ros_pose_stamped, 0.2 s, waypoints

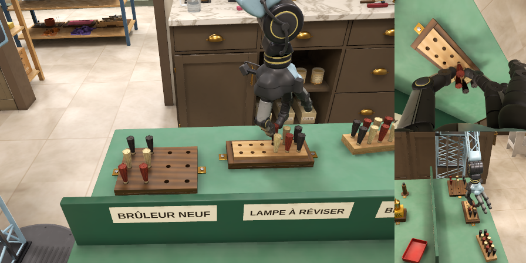R 890 104 94, 8 5 -100, 66 75 9, 15, tips 0 -20 176, 30 111 167, 0 18 178, -30 111 167. Base. Camera 746 -587 574, -7 81 -59, 100 6 -4
pose: {position: {x: 0.8903, y: 0.1041, z: 0.0936}, orientation: {x: 0.354, y: 0.934, z: 0.036, w: 0.030}}
gripper: {position: 0.0149}
thumb: {thumb_x: 0.0000, thumb_y: -0.0204, thumb_z: 0.1760}
index: {index_x: 0.0303, index_y: 0.1109, index_z: 0.1675}
middle: {middle_x: 0.0000, middle_y: 0.0177, middle_z: 0.1778}
ring: {ring_x: -0.0303, ring_y: 0.1109, ring_z: 0.1675}
base: {forward: 0.0000, left: 0.0000, turn_left: 0.000}

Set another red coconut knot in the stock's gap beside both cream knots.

pose: {position: {x: 0.8904, y: 0.1042, z: 0.0884}, orientation: {x: 0.354, y: 0.934, z: 0.036, w: 0.031}}
gripper: {position: 0.0003}
thumb: {thumb_x: 0.0000, thumb_y: -0.0175, thumb_z: 0.1750}
index: {index_x: 0.0303, index_y: 0.1108, index_z: 0.1676}
middle: {middle_x: 0.0000, middle_y: 0.0138, middle_z: 0.1765}
ring: {ring_x: -0.0303, ring_y: 0.1108, ring_z: 0.1676}
